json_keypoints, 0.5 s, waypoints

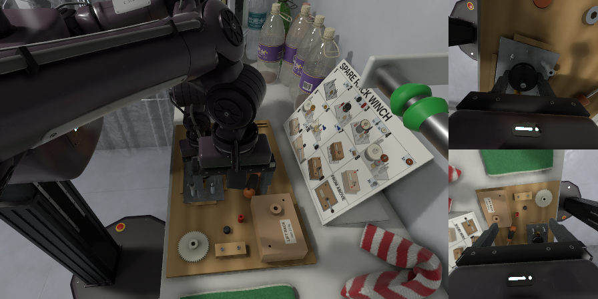R 451 -189 234, 0 0 -100, -100 1 0, 110. L 387 30 32, 0 0 -100, 98 19 0, 56. Base. Camera 411 -460 626, 6 69 -72, 100 -9 0
{"right": {"points": [450.4, -189.5, 354.0, 515.5, -189.6, 234.1, 385.5, -188.6, 234.0]}, "left": {"points": [386.5, 30.0, 152.4, 424.0, 37.5, 32.5, 349.3, 23.3, 32.4]}, "base": [0.0, 0.0, 0.000]}

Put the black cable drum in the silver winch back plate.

{"right": {"points": [450.2, -189.4, 353.7, 515.3, -189.5, 233.8, 385.3, -188.5, 233.7]}, "left": {"points": [387.3, 31.5, 152.8, 431.4, 39.1, 32.5, 342.0, 22.0, 33.0]}, "base": [-0.2, 0.1, 0.000]}
